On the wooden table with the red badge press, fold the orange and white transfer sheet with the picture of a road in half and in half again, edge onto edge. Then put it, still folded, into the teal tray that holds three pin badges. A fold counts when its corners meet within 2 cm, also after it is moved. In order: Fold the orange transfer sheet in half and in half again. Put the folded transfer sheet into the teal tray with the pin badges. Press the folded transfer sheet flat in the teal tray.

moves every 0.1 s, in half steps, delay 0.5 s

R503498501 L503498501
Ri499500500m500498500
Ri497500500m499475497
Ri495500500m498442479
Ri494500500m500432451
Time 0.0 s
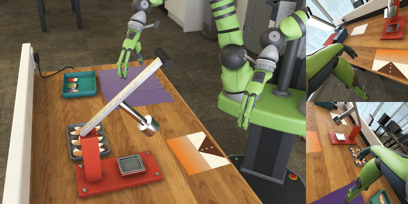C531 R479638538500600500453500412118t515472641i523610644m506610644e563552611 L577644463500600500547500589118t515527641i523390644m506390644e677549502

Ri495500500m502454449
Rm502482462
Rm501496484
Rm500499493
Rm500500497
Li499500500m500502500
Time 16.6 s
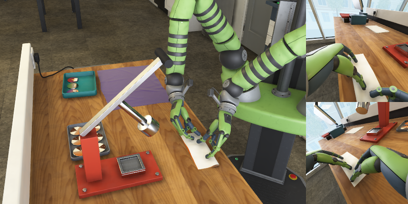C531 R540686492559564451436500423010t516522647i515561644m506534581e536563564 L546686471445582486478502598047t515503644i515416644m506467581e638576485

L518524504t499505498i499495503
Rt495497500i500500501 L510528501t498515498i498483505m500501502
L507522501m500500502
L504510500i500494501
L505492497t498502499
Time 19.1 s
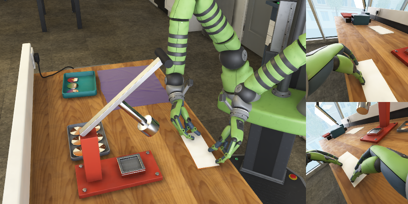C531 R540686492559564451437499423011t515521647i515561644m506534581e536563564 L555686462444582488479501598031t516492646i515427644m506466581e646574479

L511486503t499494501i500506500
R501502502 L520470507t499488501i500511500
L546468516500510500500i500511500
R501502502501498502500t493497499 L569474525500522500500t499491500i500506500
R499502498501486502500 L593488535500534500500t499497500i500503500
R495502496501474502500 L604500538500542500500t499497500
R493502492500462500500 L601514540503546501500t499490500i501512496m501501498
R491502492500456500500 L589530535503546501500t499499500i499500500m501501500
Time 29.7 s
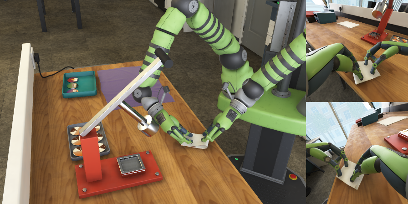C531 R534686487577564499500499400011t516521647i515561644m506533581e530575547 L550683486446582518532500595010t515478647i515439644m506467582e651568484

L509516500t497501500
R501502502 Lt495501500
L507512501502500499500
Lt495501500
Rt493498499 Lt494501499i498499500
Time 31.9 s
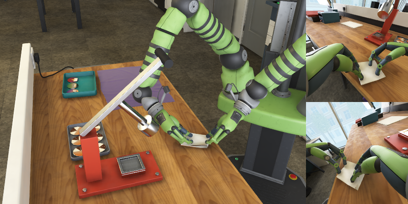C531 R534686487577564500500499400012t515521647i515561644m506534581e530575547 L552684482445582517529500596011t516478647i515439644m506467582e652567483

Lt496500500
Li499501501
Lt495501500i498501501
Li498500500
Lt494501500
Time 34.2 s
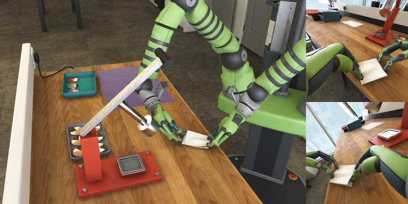C531 R527685489574564479474499404011t516521647i515561644m506533581e529572555 L553686482445582517529500596010t515478647i515439644m506467582e652569481

hold
Rt497499500
hold
Lt499501499
Rt496499500
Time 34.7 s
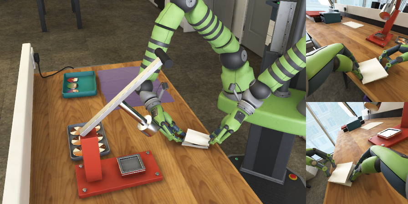C531 R527686489574564479473499404011t516521647i515561644m506534581e529572555 L555683482445582517529500596011t514478646i515438644m506467581e655566483

Lm499500500
hold
Rt496499499 Lt499503499m500500501
L503500501500502500500
L504508500500506500500
Rt496499500 L503512498500510500500
Rt495498500 L499514498
R503498501 L494510501t499503498
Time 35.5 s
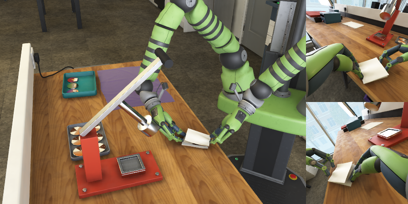C531 R527686489574564479473499404011t516521647i515561644m506533581e529572555 L556682482445582517529500596009t516477647i515439643m506466582e655566483

R499492503t495499499 L489508504
R491484505 L489508504
R482472508 L491510505t499505499
R477468508t498499500e508488507 L495510503
R483474507t500499500 Lm500500499
Rt501499500 L499506503t498506500
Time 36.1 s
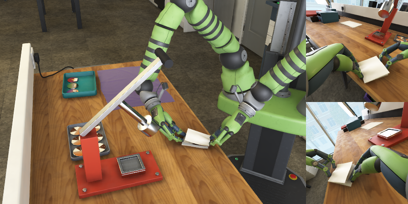C531 R527686489574564479473499404011t515521647i515561644m506533581e529572555 L555684481446582519533500595008t516476647i515439643m506466582e655567481

Lt497507500i500499501
Lt496507500
hold
R503496501
Lt496504499
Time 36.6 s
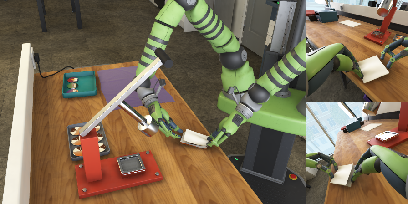C531 R524682490574564479473499404011t514521647i515561644m506533581e530571557 L553686482446582519533500594007t517475647i515440643m506466582e652569480

R505488504t500500499 L504498502t495504499
R512470516501502502500m500500501 L505484502
R525456520 L503470498500504500500
R547460510t499497499 L493464492500510500500t496503500
R560480496 L486466487500516500500t499500500
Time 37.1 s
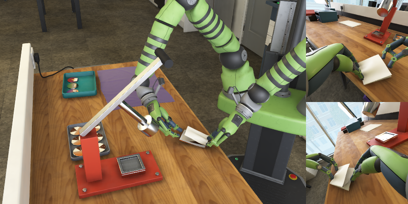C531 R523682490574564479473499404011t516521647i515561644m506533581e530571556 L553686482446582519533500594011t517479647i515439644m506466582e652569480

R555512487 L484480484t500499500
R540536486 L488490486
R526550492 Lt500499500
R514550497
R507536501t499497499
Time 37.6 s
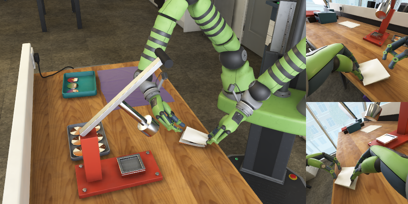C531 R527676492573564478472499404008t516524647i515561644m506534582e533566561 L553682482446582520535500594013t514481647i515439644m506467582e654567481

Lt499500499
hold
hold
Rt499497500m500500499 Lt499502499
Lm500500501
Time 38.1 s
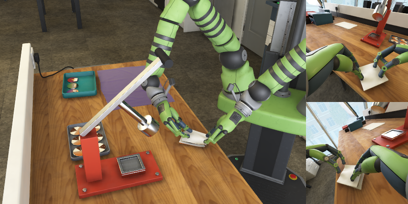C531 R533683490573564479473499404009t516524647i515561644m506534582e533568559 L551681480448582523540499592011t516479647i515439644m506466582e656567481

L501500502
Rt499499500 L502506503
R500498500 L500510504
R495498503 L497512506
R491498505 L494512506
R488498507 L491512505
R488498507 L491512505
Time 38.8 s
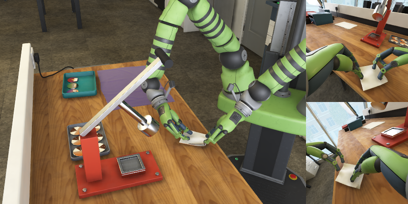C531 R533685490573564479473499404011t516521647i515561644m506534581e532569557 L551681480448582523540500592009t516476647i515439644m506466582e656567480

Lm500500499
Lt499503500
hold
Lt499503500i500501499
Lt498503500
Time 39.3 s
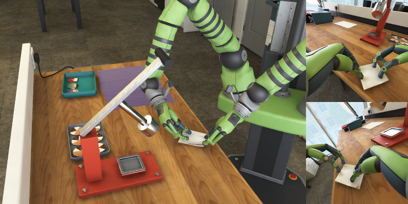C531 R532685491573564478473499404011t516521647i515561644m506534581e531569557 L550683481448582523540499592009t516476647i515439644m506466582e653568480

Lt499502500
Lt499500500
L503496501t499500500
R503504501 L504490502
R503508501 L505484504
R503510501 L499484507500498500500i500500501
L492488507
L492498507
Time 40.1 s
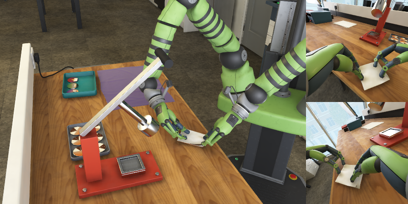C531 R531685491573564479473499404011t516521647i515561644m506534581e531570557 L549684481448582523540500592011t516479647i515440643m506466581e652569480

Rt498500500 L497508502
Rt497500500 L504514500
L508514498
Rt496500500i499501500 L509504500
L509496500
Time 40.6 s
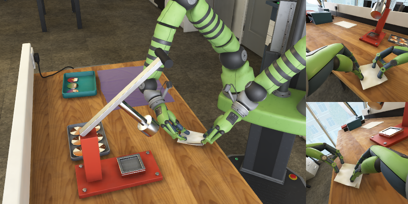C531 R530686491574564478472499404011t517521647i515561644m506534581e530570557 L548682482447582523539499592011t516479647i515439644m506466581e653568481

Rt495500500 L507498501
L506506499
L504516500
Rt495500499 L504520500
L504518500
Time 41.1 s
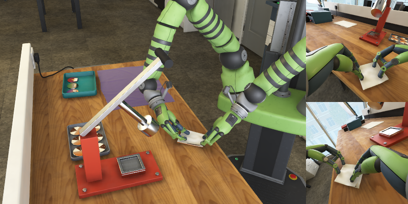C531 R530686491574564479473499404011t517521647i515560644m506534581e530571557 L548684482447582523539500592011t516479647i515439644m506466581e651569480

Li499500499
Rt494500499 L506496506
Ri501500500 L507480512t497499500
L513478532
L518482545t497500500
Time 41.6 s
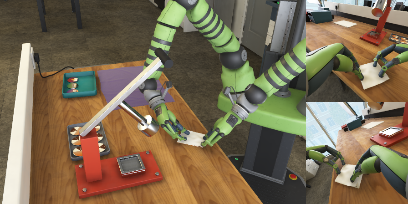C531 R531686491574564479473499404011t516521647i515561644m506534581e530571557 L549685481447582523539500592012t516479647i516439644m506466581e651570480

Rt494499499 L517504543t499500500
Ri499500500 L511522528
L505526513
Rt494499499 L503516505
Rt493499499 L503496501t499501500i500500501
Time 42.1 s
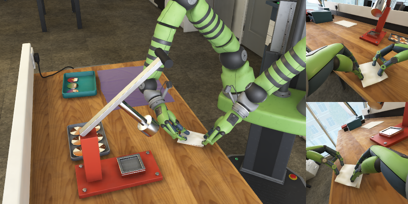C531 R531686491574564479473500404011t516522647i516561644m506534581e530571557 L550684483447582523539499592011t515478647i515439643m506466581e652569481

Rt493498499 L501482497
L498480488t498501500
L494484481
L495504480
L497522486
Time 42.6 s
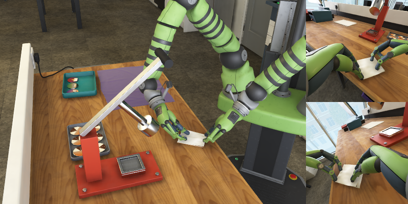C531 R531686491574564479473500404011t515522647i515561644m506534581e530570556 L551686488447582523539500592011t516478647i515439643m506466581e651569482

L501524493
hold
L503510501
hold
Li500499500
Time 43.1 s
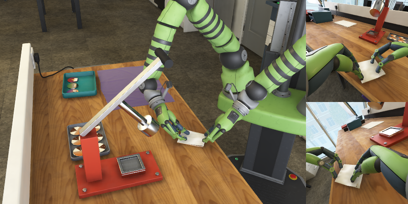C531 R531686491574564479473500404011t515521647i515561644m506534581e530570557 L550684485448582523539499592011t516479647i515439644m506466581e652568482

Lt497499500
L504504502
R501502502500502500500 L507482505i499499500e514490504
R504502502502504499500 L515454503t496499500
R516502505 L524432489t496499500
R530500508 L532422468498500501500t498500500
R542502513m501500500 L543430434t500501500
R549502514t494497500 L551442402
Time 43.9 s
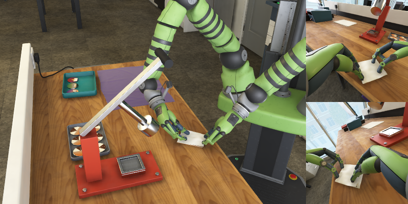C531 R531686491574564479473500404011t515521647i515561644m506534581e530571556 L550686485447582523539499592012t517480647i516440644m506466581e651569480

R552502514 L557448381
R552502514 L560452370
R553502516t494497499 L562454366t499501499
R550502515t495496499 L561456372
R539502512 L546466403
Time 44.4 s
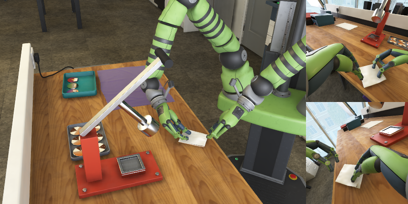C531 R533686492574564478471501404011t514522646i515561644m506534581e531569558 L554676481447582522539500592011t515478647i515439644m506466581e660563483

L529478442i500501500m500500501
hold
Lt499502499
hold
hold
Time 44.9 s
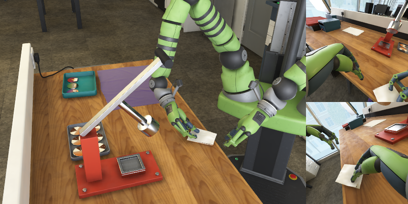C531 R542686494574564478471501404011t514521647i515561644m506533581e533567560 L564667458447582522539500592010t516478647i515439644m506466581e675559480

R504474502t496494499i500503500 L518486462
R505450502499498503500t496488499i500508500 L535474423
R506436499501494506500t496482498i500511500 L551462386t499503499
R510438497502486512500t499488499 L558456371
R515448494507472521500t500494500 L561454364t500503498
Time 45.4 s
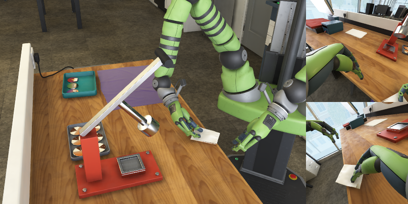C531 R544686495574564478471501404012t514521647i515561644m506533581e534566561 L568665451447582523539500592009t516477647i515439644m506466582e679559480

R522456490510460529500t500498500 L558456371m500500501
R528464489512450537500 L544466404
R533470488513446539500
R534476487512446541500 L514490476
R534478487512446541500e542480485
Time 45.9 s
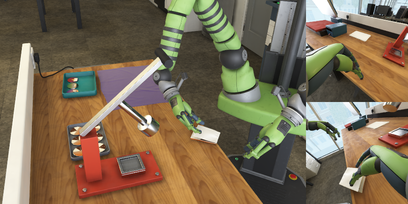C531 R545678495572566481474501403027t515510646i515572644m506531582e538562566 L574660435447582522539500592009t516476647i515439644m506466582e683558479

R535480489512446541500e543482483
R537482488514444540500e541484479
R538484490514444540500e538486478
R538484490514444540500
R536484491514444540500
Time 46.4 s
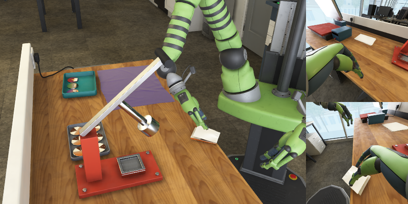C531 R549673495557582507505506400028t516510646i515573644m507533582e546557569 L580655420447582523539500592006t517474646i515439644m506466582e686559478

R537484493512446541500
R538486494512446541500
R538486494512446541500
R541488495515444542500
R541488495515444542500
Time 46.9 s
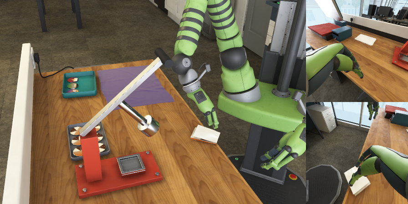C531 R554670494527591530537519409028t516510646i515573644m507533582e553554566 L581655420447582522539500592006t517474646i515439644m506466582e686559478

R544488496515444542500
R545490498514444540500
R545494498512444541500
R541500500514446540500
R537508500512446541500e570498465
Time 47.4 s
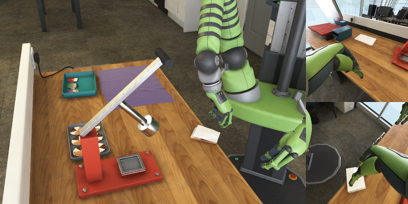C531 R559668493489591541558539429028t516510646i515573644m507533582e561552562 L581655420447582522539500592006t517474646i515439644m506466582e686559478

R531514503514446540500 Lt498506499
R527522503513452539500
R523530503513460534500
R515546503510474529500
R511564503509486525500
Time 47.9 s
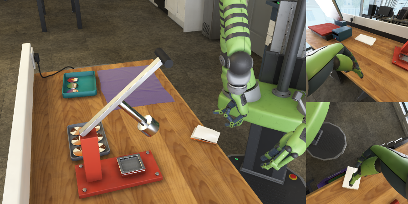C531 R565666492452579538566561456028t516510646i515573644m507533582e571550556 L581655420447582522539500592006t517474646i515439644m506466582e686559478

R506584503508494523500
R504592502506498519500
R501574502503500514500
R501546502502500508500
hold
